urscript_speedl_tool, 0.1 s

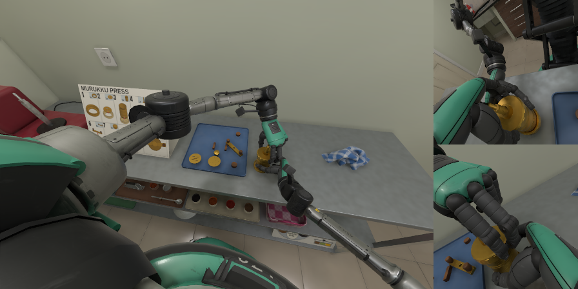R 186 517 348, -59 49 64, 74 0 67, 50, tips 15 12 124, 24 76 125, 6 78 125, -10 43 56, -22 42 51. L 184 461 348, 2 100 -1, -37 1 93, 61, tips 14 -8 124, 24 -85 125, 6 -84 125, -10 -42 56, -22 -41 51. Base. Head 23 46. Camera 559, -2 76 65, 100 3 0

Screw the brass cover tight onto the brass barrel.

speedl(in_tool([0.000, 0.000, 0.000, 0.00, 0.00, 0.00]), a=5) # right
rq_move(163) # right
set_thumb([0.000, 0.000, 0.000]) # right
set_index([0.000, 0.000, 0.000]) # right
set_middle([0.000, 0.000, 0.000]) # right
set_ring([0.000, 0.000, 0.000]) # right
set_little([0.000, 0.000, 0.000]) # right
speedl(in_tool([0.000, 0.000, 0.000, 0.00, 0.00, 0.00]), a=5) # left
rq_move(133) # left
set_thumb([0.000, 0.000, 0.000]) # left
set_index([0.000, 0.000, 0.000]) # left
set_middle([0.000, 0.000, 0.000]) # left
set_ring([0.000, 0.000, 0.000]) # left
set_little([0.000, 0.000, 0.000]) # left
set_base([0.000, 0.000, 0.00])
set_head([0.00, 0.00])
